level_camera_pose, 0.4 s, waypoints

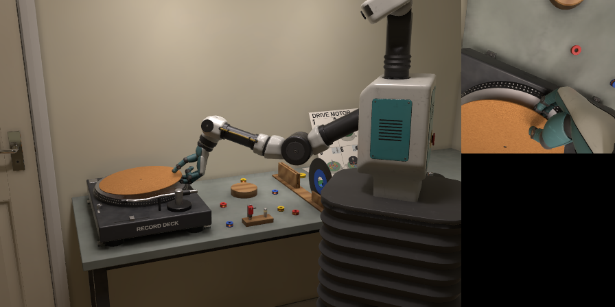R -194 583 1679, -92 38 -10, 38 93 0, 12, tips 15 33 125, 24 60 126, 6 61 125, -10 41 64, -22 39 59. Base. Camera 716, 0 29 96, 100 1 0
R451646670408538490538593500012t500500500i500500500m500500500r500500500l500500500 B500500500

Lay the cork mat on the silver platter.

R452646670408538490538593500014m500504501r500499502l500500501
